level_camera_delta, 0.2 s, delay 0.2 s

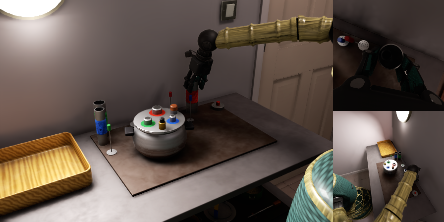R 112 559 1361, -21 93 30, 83 0 57, 52. Base. Camera 702, -1 45 89, 100 2 0

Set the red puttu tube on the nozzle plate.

R506420481500494500485 B500500500
